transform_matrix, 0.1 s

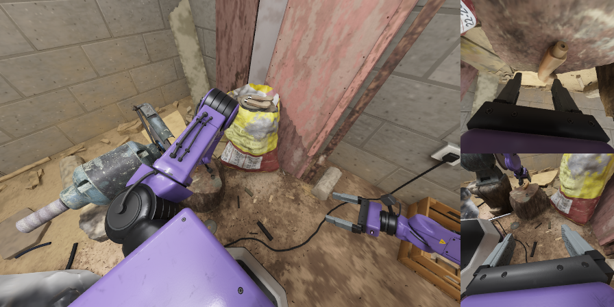R 525 -59 434, -12 88 -46, 99 14 2, 94. L 368 600 283, 10 65 -75, -99 16 0, 61. Camera 106 54 981, 47 46 -75, 70 -72 0
right matrix: -0.080 0.989 -0.120 0.525 0.457 0.144 0.878 -0.059 0.886 0.015 -0.464 0.434; gripper: 0.094
left matrix: -0.120 -0.988 0.102 0.368 -0.745 0.157 0.648 0.600 -0.656 0.002 -0.755 0.283; gripper: 0.061

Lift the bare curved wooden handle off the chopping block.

left matrix: -0.124 -0.986 0.107 0.356 -0.745 0.164 0.647 0.616 -0.656 0.000 -0.755 0.254
